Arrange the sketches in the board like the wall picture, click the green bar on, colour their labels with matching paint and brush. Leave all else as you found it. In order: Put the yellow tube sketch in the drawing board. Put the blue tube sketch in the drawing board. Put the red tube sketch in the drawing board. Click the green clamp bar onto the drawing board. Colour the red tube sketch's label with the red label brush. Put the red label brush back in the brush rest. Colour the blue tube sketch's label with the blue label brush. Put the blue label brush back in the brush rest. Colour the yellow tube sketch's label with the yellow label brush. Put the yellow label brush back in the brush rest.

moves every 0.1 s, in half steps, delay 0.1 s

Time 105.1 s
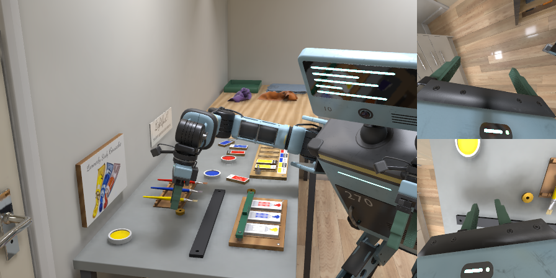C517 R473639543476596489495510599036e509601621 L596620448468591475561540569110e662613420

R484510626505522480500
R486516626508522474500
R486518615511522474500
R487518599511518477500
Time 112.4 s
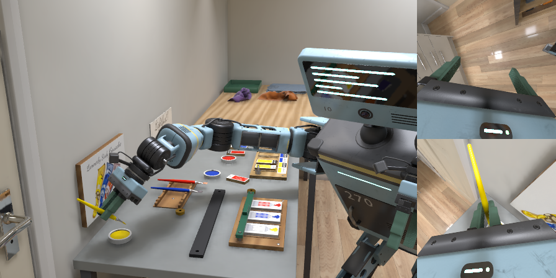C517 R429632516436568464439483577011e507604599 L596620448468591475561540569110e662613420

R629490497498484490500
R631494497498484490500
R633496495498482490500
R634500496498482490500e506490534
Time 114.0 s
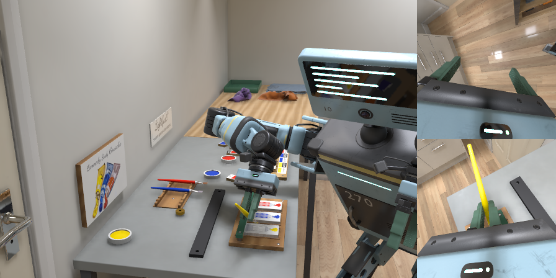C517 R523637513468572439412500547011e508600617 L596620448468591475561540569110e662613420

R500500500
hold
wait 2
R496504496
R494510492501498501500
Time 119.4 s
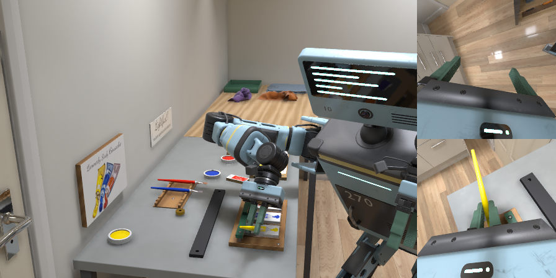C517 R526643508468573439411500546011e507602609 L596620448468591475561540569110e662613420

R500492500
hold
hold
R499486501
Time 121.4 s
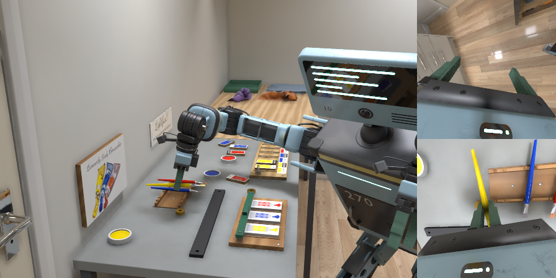C517 R471642578475597499510503599011e518606645 L596620448468591475561540569110e663613420

R479548533506516500500
R493542510
R499526501
hold
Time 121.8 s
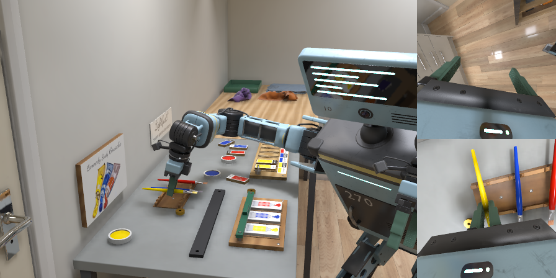C517 R467651585476597506522500598011e519608647 L596620448468591475561540569110e662613420

R500502500
hold
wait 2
R500504500
R500512503
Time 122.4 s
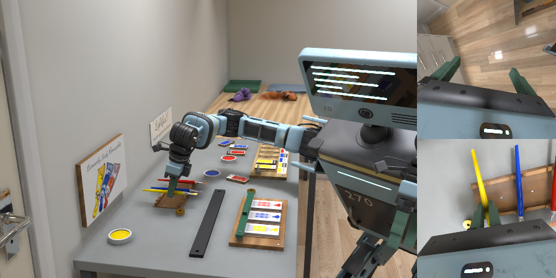C517 R467651585476597505521500598011e519609648 L596620448468591475561540569110e662613420

R500520506
R500526506500502503500
R499524504
R500520503500500500500
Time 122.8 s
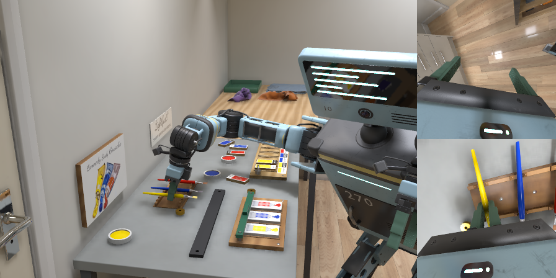C517 R467655586475597506522500598011e519610649 L596620448468591475561540569110e662613420

R500512500
R500508500
hold
hold
R501508501500500500519
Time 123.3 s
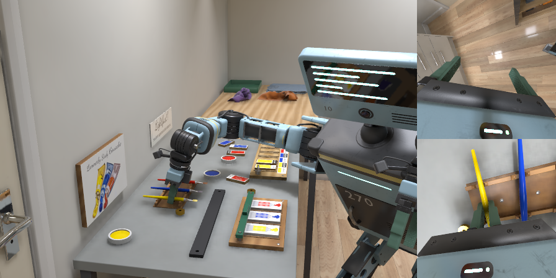C517 R467657586475597505522500598011e519611649 L596620448468591475561540569110e662613420

hold
hold
hold
hold
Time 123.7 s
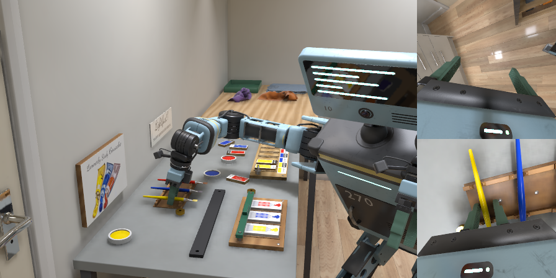C517 R467658586475597505522500598029e520611650 L596620448468591475561540569110e662613421

hold
R499488496
R499466496500500500512
R506430497499500504500
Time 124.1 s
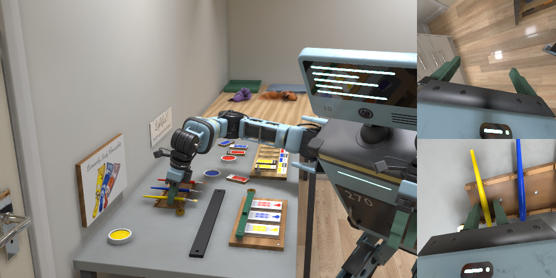C517 R467656586475597505522500598030e520611649 L596620448468591475561540569110e663613420

R520408500494498509531
R531414502492498514500
R538434504489498517528
R540450505489498517500
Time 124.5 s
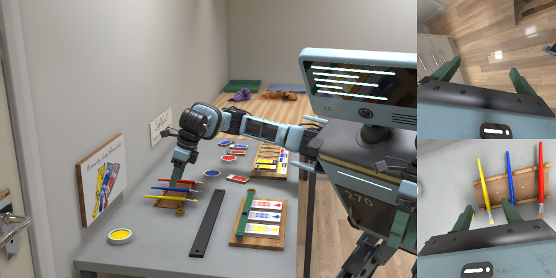C517 R472639586467594501521506598070e521608652 L596620448468591475561540569110e662613420

R538460504490498516513
R527474501492500511500
R516484501496500507500
R507492501
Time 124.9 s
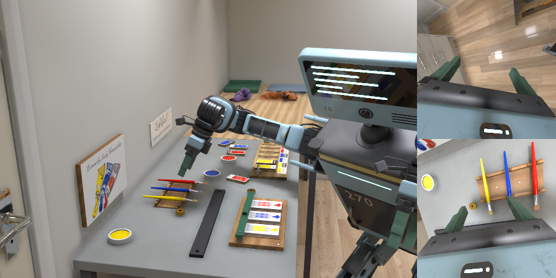C517 R479631587457590494519515597090e526609658 L596620448468591475561540569110e662613420

hold
hold
hold
hold
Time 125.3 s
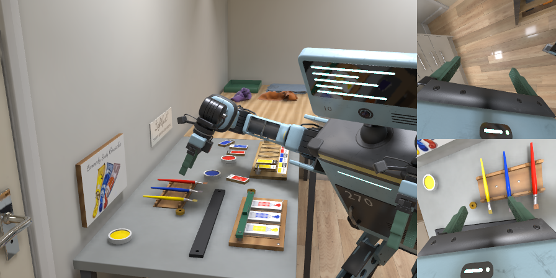C517 R480630587457590494518515597090e526609658 L596620448468591475561540569110e662613420

hold
hold
hold
hold
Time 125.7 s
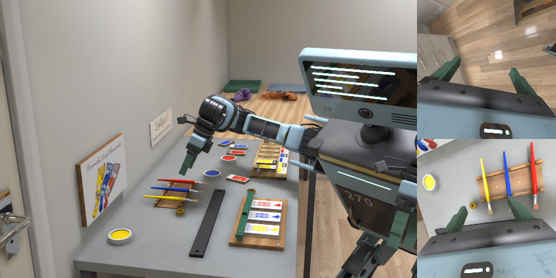C517 R480630587457590494518515597090e526609658 L596620448468591475561540569110e662613420

hold
hold
hold
hold
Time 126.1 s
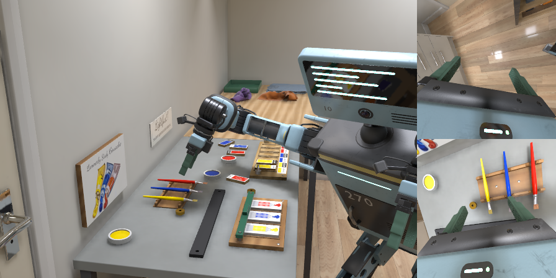C517 R480630587457590494518515597090e526609658 L596620448468591475561540569110e662613420

done
